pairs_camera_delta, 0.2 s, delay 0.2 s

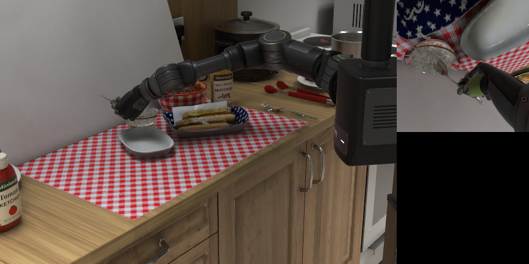R -228 -82 1922, -65 -23 73, -39 92 -6, 0, tips 14 42 113, 23 54 110, 6 55 114, -12 48 55, -26 46 51. Camera 712, -2 -93 -36

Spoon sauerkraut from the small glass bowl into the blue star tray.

position x=+0 y=+4 z=+2 rotation rx=+4.1 ry=+1.0 rz=-4.3 thumb thumb_x=+9 thumb_y=+27 thumb_z=-12 index index_x=+0 index_y=-7 index_z=-3 middle middle_x=-1 middle_y=-17 middle_z=-10 ring ring_x=+0 ring_y=+0 ring_z=+0 little little_x=+0 little_y=+0 little_z=+0
